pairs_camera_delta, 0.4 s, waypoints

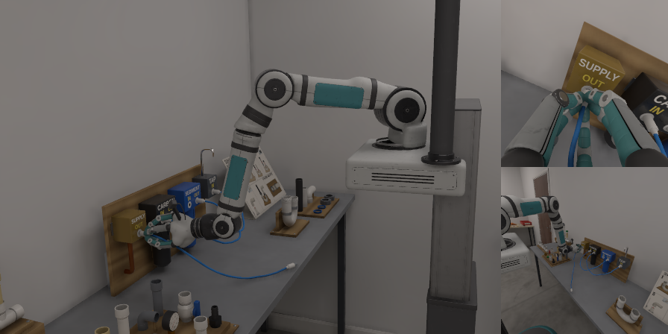R -302 202 1510, -94 15 32, 35 31 88, 10, tips 0 -12 147, 11 -3 147, 8 11 147, -8 11 147, -12 -3 147. Base. Camera 711, -4 -98 -22

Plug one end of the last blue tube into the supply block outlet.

position x=-2 y=-1 z=+1 rotation rx=+0.0 ry=+0.0 rz=+0.0 grip=+35 thumb thumb_x=+0 thumb_y=+36 thumb_z=-30 index index_x=-45 index_y=+14 index_z=-50 middle middle_x=-28 middle_y=-38 middle_z=-47 ring ring_x=+28 ring_y=-38 ring_z=-48 little little_x=+43 little_y=+14 little_z=-49 | base forward=+0 left=+0 turn_left=+0.0
